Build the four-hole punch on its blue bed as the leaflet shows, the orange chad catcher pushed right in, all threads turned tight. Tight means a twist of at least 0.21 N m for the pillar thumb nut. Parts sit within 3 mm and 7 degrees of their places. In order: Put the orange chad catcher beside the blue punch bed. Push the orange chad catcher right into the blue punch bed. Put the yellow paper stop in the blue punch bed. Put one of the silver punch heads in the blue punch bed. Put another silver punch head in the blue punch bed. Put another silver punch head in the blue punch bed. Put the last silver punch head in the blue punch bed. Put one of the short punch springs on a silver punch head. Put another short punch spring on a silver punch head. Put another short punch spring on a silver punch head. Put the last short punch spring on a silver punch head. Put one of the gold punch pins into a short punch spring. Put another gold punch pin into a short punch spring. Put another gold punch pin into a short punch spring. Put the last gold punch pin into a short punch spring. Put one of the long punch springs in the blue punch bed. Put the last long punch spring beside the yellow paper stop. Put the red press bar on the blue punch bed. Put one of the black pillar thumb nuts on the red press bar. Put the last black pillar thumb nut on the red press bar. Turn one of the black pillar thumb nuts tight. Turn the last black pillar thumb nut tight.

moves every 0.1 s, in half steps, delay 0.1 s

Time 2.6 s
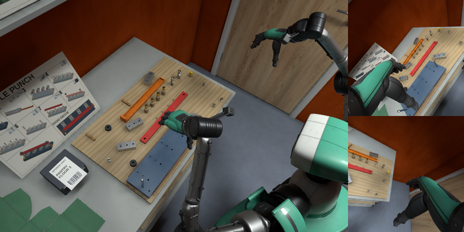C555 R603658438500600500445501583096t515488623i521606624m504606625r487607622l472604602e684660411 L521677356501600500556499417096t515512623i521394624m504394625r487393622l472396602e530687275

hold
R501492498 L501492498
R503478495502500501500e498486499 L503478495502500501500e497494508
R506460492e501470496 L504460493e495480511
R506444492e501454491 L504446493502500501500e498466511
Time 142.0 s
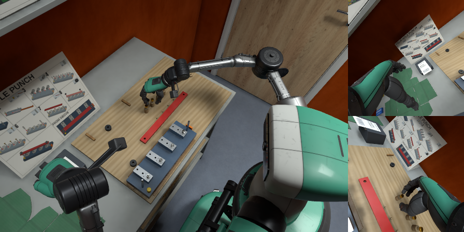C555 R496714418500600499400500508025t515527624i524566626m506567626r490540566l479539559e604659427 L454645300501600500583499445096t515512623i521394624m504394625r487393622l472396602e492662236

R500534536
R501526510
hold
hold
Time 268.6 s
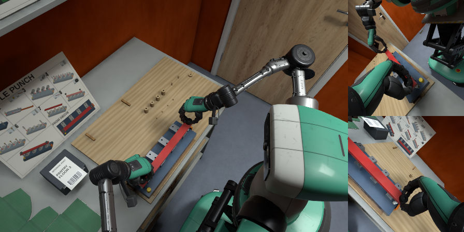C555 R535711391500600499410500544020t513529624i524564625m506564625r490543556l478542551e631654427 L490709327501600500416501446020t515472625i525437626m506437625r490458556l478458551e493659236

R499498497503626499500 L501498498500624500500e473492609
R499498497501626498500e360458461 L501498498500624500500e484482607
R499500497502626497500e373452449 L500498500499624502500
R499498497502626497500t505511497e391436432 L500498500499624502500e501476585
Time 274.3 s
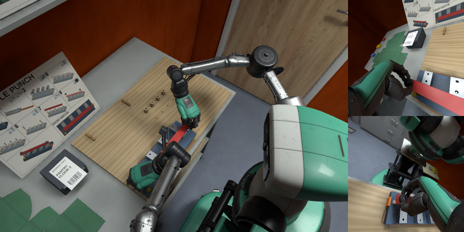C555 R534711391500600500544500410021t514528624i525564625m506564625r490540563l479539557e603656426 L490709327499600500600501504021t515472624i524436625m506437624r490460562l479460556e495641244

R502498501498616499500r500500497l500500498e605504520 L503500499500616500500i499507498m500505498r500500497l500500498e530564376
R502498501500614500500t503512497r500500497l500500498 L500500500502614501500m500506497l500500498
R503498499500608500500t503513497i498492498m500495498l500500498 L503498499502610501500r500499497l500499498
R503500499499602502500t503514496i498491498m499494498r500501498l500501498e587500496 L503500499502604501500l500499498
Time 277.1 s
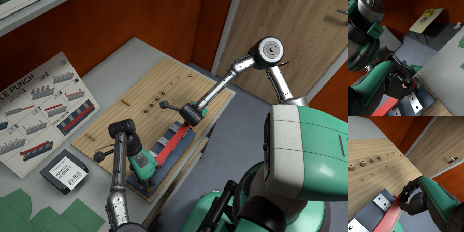C555 R535711391501600501537499593020t515529625i524564626m505563625r490543556l478542551e590636413 L490709327501600500431501572021t515472624i523436625m506437625r490457555l478458551e488655268

R498498499500506500500t500499500i500501500m500501500e496484485 L499500497500506500500t500501500i500499500m500499500e504486505
Rt501499500i500501500m500502500e497484486 Lt500501500i500499500m500498500e505484503
R497500501500490500500t501498500i500502500m500502500 L498500499500490500500t500502500i500498500m500498500
R498498499500466500500t501497500i500502500m500502500e518488502 L500498500500466500500t500502500i500497500m500497500e500496486
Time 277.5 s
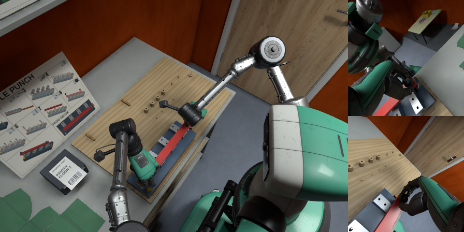C555 R535711391501600501540499592024t515527625i524566626m505565625r490543556l478542551e589633411 L490709327501600500433501574024t515474625i524434625m506436625r490457555l478458551e488653268

R500500500500438500500t500494500i500507500m500506500r500499502l500499502 L500500500500436500500t500504500i500495500m500495500r500502502l500501502
R503498499500410500500t500496499i499505499m501507499r500497504l500499503 L501500498500406500500m500495500r500501504l500501503
R503500499500392500500m501504500r500498506l501497504 L501500498500384500500r501503504l501502506
R503500499500384500500i500500499m501500500r500499504l501499505 L501498498500374500500r500501506l501501504e510510399
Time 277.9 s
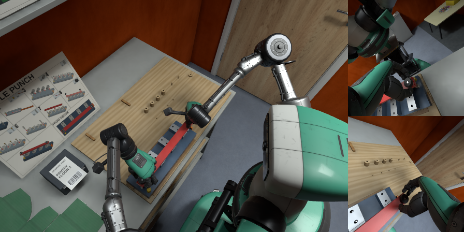C555 R534711391501600500502500600034t515522625i524572626m506571625r490541558l478541553e596632414 L490709327501600500409501542032t515477625i524430626m506430625r490458558l478459553e488654262

R503500499502382501500 L501498498500372500500r500501503l500500503
R503498499500382500500m500499500r500500502l500500503 L501498498502374501500r500500502l500500502
R503498499500384500500r500500502 L503496499502376501500r500500502e541508388
R502500501499390502500r500500502l500500502 L503498499503382499500l501500501
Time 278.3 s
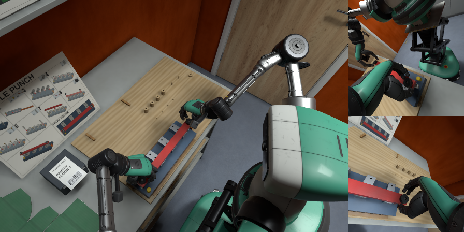C555 R535711391501600501428500570035t515522624i524572625m507572625r490540563l479539558e618640423 L490709327500600499409500458034t515478625i524429626m506429625r490460562l478460557e491656242

R502498501499396502500r500500502 L502498501503388499500r500500502l501500501
R501502503499404502500r500500502 L500502500502394501500r500500502
R498500503499408502500 L499498502502400501500l500501501e537506448
R498500503497410501500e512542508 L502498501502402501500
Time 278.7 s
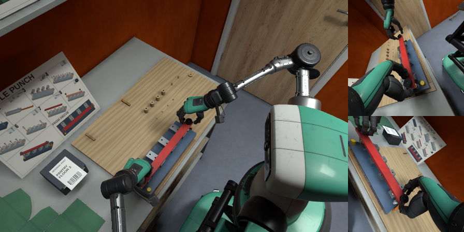C555 R535711390500600501400500504035t515522624i524572625m506572625r490540565l478539559e635652426 L490709327499600500467499406034t515478625i524429626m506429625r490460565l479460559e499658224

R501498503498410499500 L503498502500404500500
R501498503498410499500e472530510 L502498501500402500500e499506497
R500500500500406500500 L500500500500400500500
R500502500499402502500 L499500502502396501500
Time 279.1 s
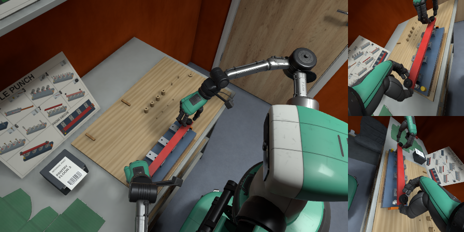C555 R535710391500600500417500445035t516522624i524572625m506571625r490540566l478539560e634659428 L490709327499600499533500406034t515478625i524429626m506429625r490460566l478461559e503658219

R499500502499398502500 L499498502500390500500
R499500502500392500500e408498501 L499500502500382500500
R498500499500384500500 L497500501499376502500
R498500499500382500500e390492484 L497500501499372502500e464444640
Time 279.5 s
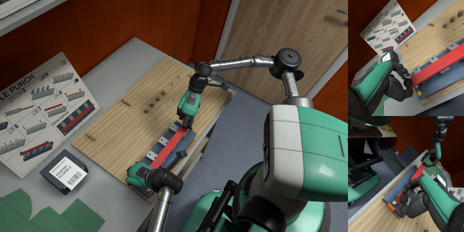C555 R535711391500600499472499404035t516522624i524572625m506571625r490540566l478539560e620660429 L490709327499600500589501454034t515478625i524429626m506429625r490460566l478461559e497652231

R499500502501382498500 L497500501497372501500
R499500502503382499500e400484469 L500498500498372499500e494454631
R500500500503382499500e408484465 L503500499497394498500e509452602
R500498500503382499500e419480463 L503496499497440501500
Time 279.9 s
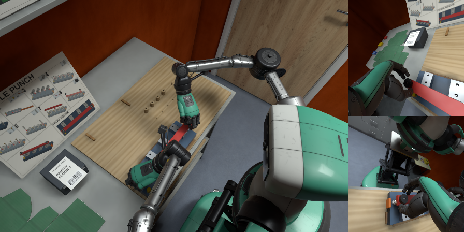C555 R535711391500600498551498414035t516522624i524572625m506571625r490540566l478539560e599659425 L490709327499600501592501539034t515478625i524429626m506429625r490460566l478461559e492643257

R500498500503402499500e444482469
R500500500503446499500 L501500498
R500500500503482499500
hold
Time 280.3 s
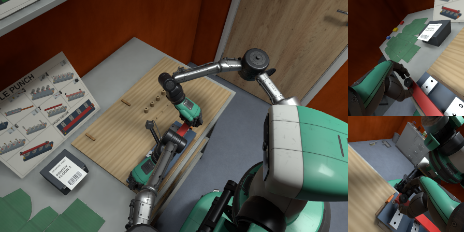C555 R535710391501600499593498462035t516522624i524572625m506571625r490540566l478539560e587656420 L490709327498600500579502561034t515478625i524429626m506429625r490460566l478461559e493639264

hold
hold
hold
R501498498502496501500t499504500i500496500m500495500e501492498 L499500497500496500500t500494500i500505500m500505500
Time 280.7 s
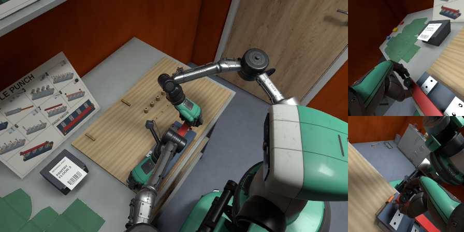C555 R535711391502600499593498463035t516522624i524572625m506571625r490540566l478539560e587656420 L490709328499600499579502561034t515478625i524429626m506429625r490460566l478461559e493639264

R503500499501492503500e502482497 L498500496498492499500
R502500501499492502500i500496500m500495500 L499500497498492499500t500494500i500506500m500505500
R500500500t500503500i500496500m500495500e498486496 L501500498500494500500t500499500i500506500m501505500e506490506
R500498500500504500500i500496500m500495500 L500500500500502500500i500506500m501505500e508482498
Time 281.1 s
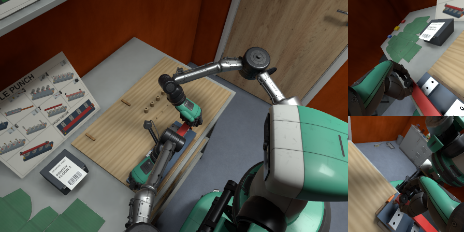C555 R535711391500600499594499466027t515525624i524568625m506567625r490540566l478539560e587654419 L490709327499600499577502564025t515474625i524434626m506434625r490460566l478461559e493639265

R501498498500514500500t500503500i500496500m500498500 L498500499500514500500i500501500m500503500e509484494
R501498498500534500500t500499500i499496500m500500499 L500500500500536500500t500489497i499504498m500503498r500500499
R500500500500558500500t501503500i499499500m500497499 L502500501501560498500t501480494i499508497m499506497r500500497l501500498
R500500500500588500500t502511498i499496499m500493498r500500498l501500498 L502500501501588498500t502474491i498511496m499509495
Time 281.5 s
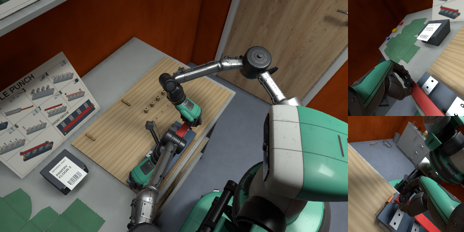C555 R535710391501600499588499452024t514526624i524564626m506565625r490540566l478539560e590653421 L490709327499600499586502552021t516473624i524437625m506437625r490460565l478461559e495636260

R500500500500612500500t502517496i499493498m499491497r500500497e576512534 L501498498502610501500t502476492r500500497l501499497
R500500500498624499500i499492497r500500497l501500497 L501498498502622501500i498512497m500510496r500500497
R502500501497624501500t502518494i498491497m499490496r500500497e605504530 L503498499500626500500i498512496r500500497l501500498e525560363
R503498499499618502500t502520494i498491497m500489496r500500497l500500498 L503498499500620500500r500500497l500500498
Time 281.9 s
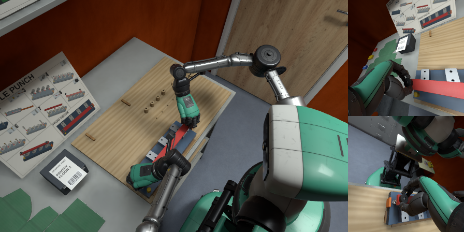C555 R535711391501600499530499405020t515528624i524563625m506563625r490540563l479539557e607656427 L490709327499600499598501479019t516471624i524437626m506437625r490460561l479460556e497645237

R503498499499612502500t502521493r500500497l500500498 L503498499502614501500
R501500498499606502500i499490497r500500497l500500498 L501498498503608499500t501478493r500499497l500500498
R501500498499602502500r500501497l500501498e589498497 L501498498501602498500
R501498498500598500500 L501498498501598498500l500499498
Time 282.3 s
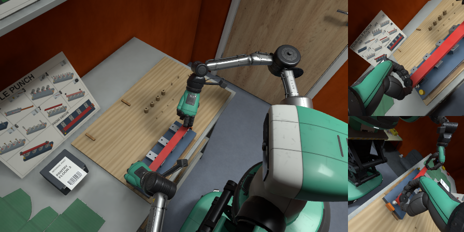C555 R535711391500600499455499410020t515528624i524563625m506563625r490540559l479540554e626656428 L490710327499600499554500416019t515471624i523436625m506437625r490460558l479460553e503657220

R501498498500594500500i498491497r500501498l500501498 L501498498501594498500
R501500498500592500500 L501498498501592498500r499499499e488514511
R501500498502592501500 L501498498501594498500
R501500498502594501500r499501499l500501499 L501498498501594498500r500499499l500499499
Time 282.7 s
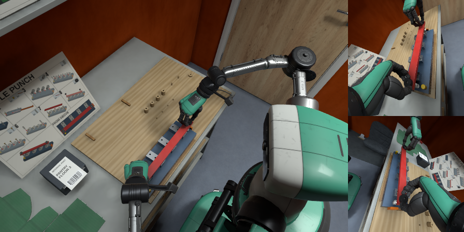C555 R535711391500600499414500449020t515528624i524563625m506563626r490541557l478541552e635656427 L490710327499600500500500400019t515471624i523437625m506437625r490459557l478459552e502660220

R501500498502594501500e496506502 L501498498500594500500
R501500498500598500500e473506508 L501498498500598500500
R501500498500604500500 L501498498500604500500r500499499
R501498498501612498500m499488495r500501499 L501498498500612500500
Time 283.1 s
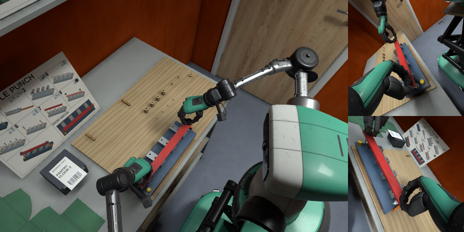C555 R535711391500600499402500521020t513529624i524563625m506564626r490542556l478542551e632655427 L490709327500600500431500427020t516471624i523436625m506437625r490458556l478458551e494658234

R500498500503620499500 L501498498500620500500
R500500500503624499500t507520494e363446478 L501498498500624500500
R500498500503626499500 L499498497500626500500t496478492e480488605
R502498501502628497500e369456451 L499498497499626502500e493480601
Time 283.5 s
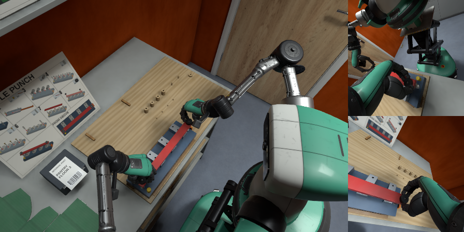C555 R534711391499600499440500580019t509529623i524562625m506564626r490543556l478542551e614648426 L490709327501600501401501490019t521471624i523436625m505438625r490457556l478458551e489659249

R503498499501628496500t512520494e389438435 L501498496499628502500t491479493
R504498498501606498500e421440438 L499498494497606501500e501480563
R498496496503560499500t515519494i497491497 L497498493497560501500t487479493i499515496m501507497
Lt485479492i499515495m501505497
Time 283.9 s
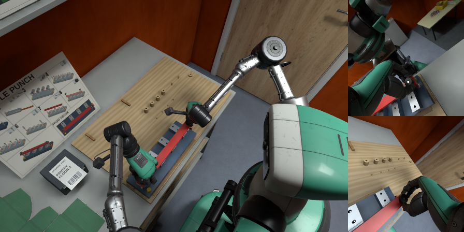C555 R535711391501600501523499597015t507531623i525563625m505559624r490543556l478542551e592636414 L491709328502600500429501570017t526470624i523435626m505441624r490457556l478458551e488654268

Rt516518494i497488496m500494498 L496498495t482479492
hold
Rt512515496i498490497m500496498 Lt488483494i499512496m501503498
Rt505505499i499496499m500498499 Lt494494499i500505499m501501500
R493496500t500499500i500501500m500500499 L497496493t500501500i500499500m500499500
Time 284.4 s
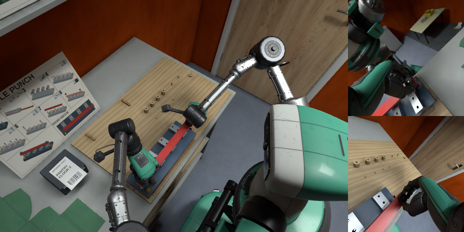C555 R536711391502600501527499596015t507531623i524564625m505559624r490543556l478542551e591636414 L491709328502600499431502572017t526470624i524435626m504441624r490457556l478458551e488654268

R494494498t500499500i500501500m500501500 Lt500502500
Rt501498500i500502500m500501500 L496496495t499502500i499498500m500498500
R496496499t502498500i500502500m500501500 Lt500502500i500497500m500498500
Rt502495500i500504499m500505499r500500501l500500501 Lt499504500i500495500m500494500r500500501l500500501
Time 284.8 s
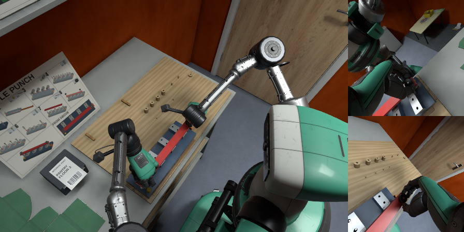C555 R535710391502600501527499596021t507529623i524567625m505562625r490543556l478542551e591636414 L490709327501600499431501572023t526473624i523433626m504437625r490457556l478458551e488654268

Rt504493501i500506500m501510499r500500503l501498503 Lt494506500i500494500m501490500r500501503l500501504
Rt505494501i500504500m501511500r500497505l500499503 Lt492505500i500496500r500503505l500501503
Rt505497501m501506500r500498506l501498505 Lt492503500m501495500r500502506l501502505
R500492500t504495501i500504500m500505501r500499503l500500503 L501496498502498501500t495503500i500498500m501497500l500500503
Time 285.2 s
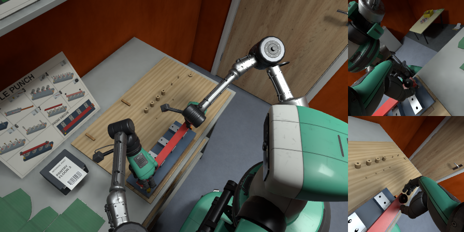C555 R535710391501600501527499596035t512522624i524572625m506573624r490540561l478540555e591636414 L490709327501600499431501572036t518478624i523427626m505428625r490460561l478460555e488654268

R502478501t502490501i500509500m500508501r500500502l500500503e511482495 L499488494502490501500t497508500i500492500m501492500l500500503
R504456505500490500500t501486500i500514500m500513500r500500502l500500502e528462490 L493474488500478500500t498513500i500487499m501487500r500500502
R511432512500474500500t501483500i500516500m500516500e555456496 L486460478500462500500t499517500i500484499m500484500r500500502
R516422523500454500500t501486500i500513500m500513500r500500502e585470514 L481446471500448500500t500515500i500486500m500486500r500500502l501500501
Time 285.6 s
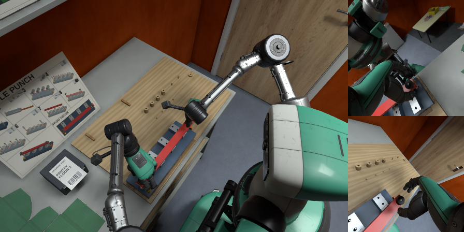C555 R535704392501600501522499597058t515510624i524584625m506584625r490540564l478540558e593633413 L489705325501600500424501565057t515489624i523417625m506417625r490460564l478460558e488653266

R524424533500438500500t500492500r500500502l501500501e607494531 L479434467500436500500t500509500r500500502l501501502
R527434539500426500500e620526544 L477430466500430500500l500501501
R530440542502422501500 L474426463500426500500l500501501
R529446543502422501500l500499501 L473428461500426500500e520486431
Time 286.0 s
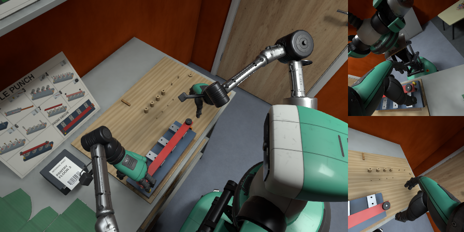C555 R539690398501600500478500598079t515499624i524594625m506594625r490540566l479540559e613631418 L484692319500600500403500526080t515500624i523405626m506406625r490460566l478461559e490650254

R528446541500422500500 L473428461500428500500e524486432
R527452539501426498500 L477436463500432500500
R524464536500432500500 L478454468500438500500
R519486529500446500500 L482480476500454500500
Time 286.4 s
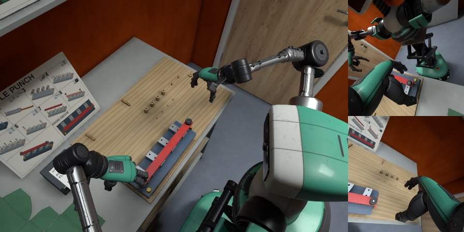C555 R545679407500600500428500570079t515499624i524594625m506594625r490540566l478539560e641648423 L479678310500600501404501472080t515501624i523405626m506406625r490460566l478461560e495649238

R510510517500468500500 L490508486500474500500
R504522508501486498500 L496518495500490500500
R502516501 L498514499
hold
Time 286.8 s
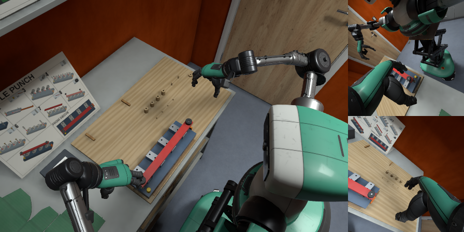C555 R547682409500600500418500558079t515499624i524594625m506594625r490540566l478539560e645654424 L477680308500600501408501460080t515501624i523405626m506406625r490460566l478461560e496651234

hold
hold
R500500500
hold
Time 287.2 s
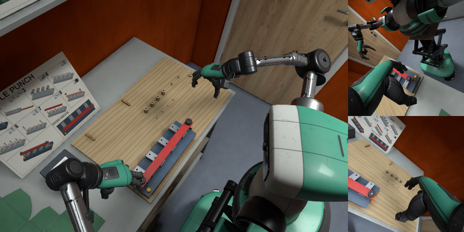C555 R547682409500600500418500558079t515499624i524594625m506594625r490540566l478539560e645654424 L478680308500600501408501461080t515501624i523405626m506406625r490460566l478461560e496651234

hold
hold
hold
hold
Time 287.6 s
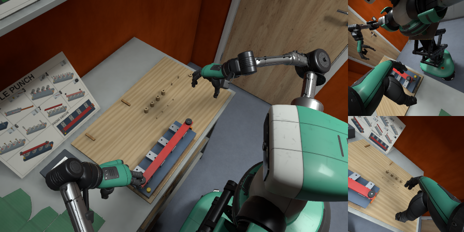C555 R547682409500600500419500558079t515499624i524594625m506594625r490540566l478539560e645654424 L478680308500600501408501461080t515501624i523405626m506406625r490460566l478461560e496651234

done
